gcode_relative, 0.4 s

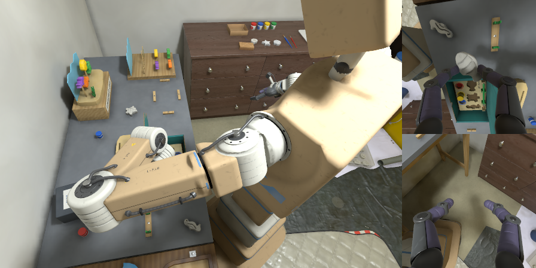R 362 -311 127, 64 5 -77, 8 -100 0, 60, tips 0 -39 146, 0 38 147. L 202 364 134, -8 0 -100, 55 83 -4, 31, tips 0 23 146, 0 -25 146. Base. Camera -85 513 926, 43 -42 -80, -64 -77 7

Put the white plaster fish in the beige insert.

T1 G91 G1 X0.0 Y-1.6 Z-0.6 A0.0 B0.0 C0.0 S60.1
T2 G91 G1 X46.7 Y-61.1 Z-9.5 A4.9 B2.7 C-18.3 S15.8
